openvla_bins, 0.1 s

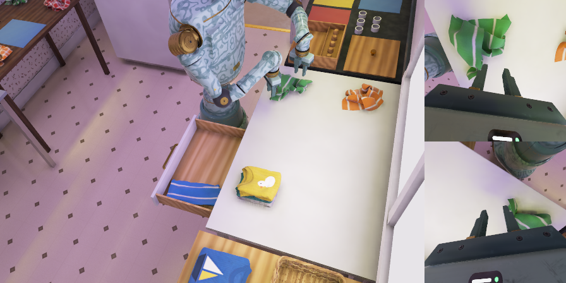R 298 -252 1868, 11 61 78, -34 -72 61, 34. L 450 -356 1896, 11 62 78, 77 44 -46, 34. Base. Camera 2279, -11 -61 -79

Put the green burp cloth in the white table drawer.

128 128 128 128 128 128 79 128 128 128 128 128 128 78 126 128 135
